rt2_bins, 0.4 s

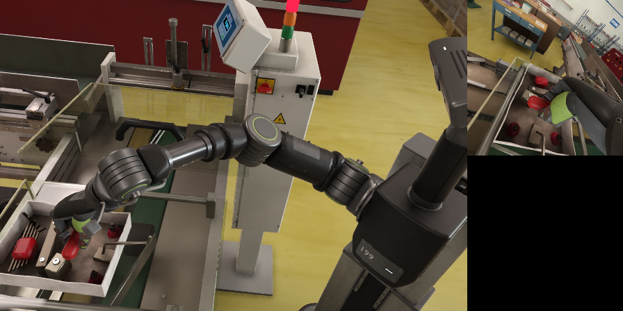R 623 -389 84, 14 11 -98, 46 -89 -3, 9, tips 15 35 113, 20 70 113, 6 50 62, -12 46 57, -26 44 52. Camera 701 83 692, -53 -52 -67, -75 66 8

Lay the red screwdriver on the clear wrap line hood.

0 124 124 139 128 128 128 255 128 128 128 128 128 128 128 128 128 128 128 128 128 128 128
